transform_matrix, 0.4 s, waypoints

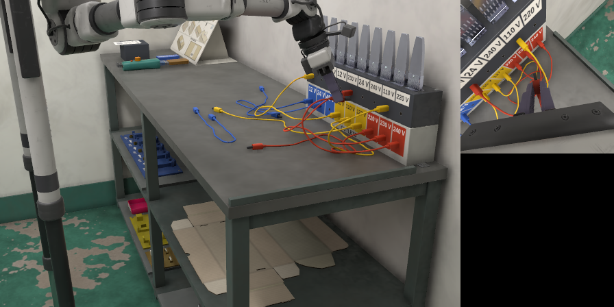R 777 -308 148, 35 -25 -90, -58 -81 0, 13. Base. Camera 22 -1338 489, 39 85 -36, 91 -42 -1
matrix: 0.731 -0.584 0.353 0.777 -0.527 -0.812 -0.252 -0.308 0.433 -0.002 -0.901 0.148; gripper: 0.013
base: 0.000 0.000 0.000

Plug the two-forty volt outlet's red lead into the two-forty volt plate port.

matrix: 0.892 -0.134 0.431 0.834 -0.121 -0.991 -0.057 -0.303 0.435 -0.001 -0.901 0.132; gripper: 0.000
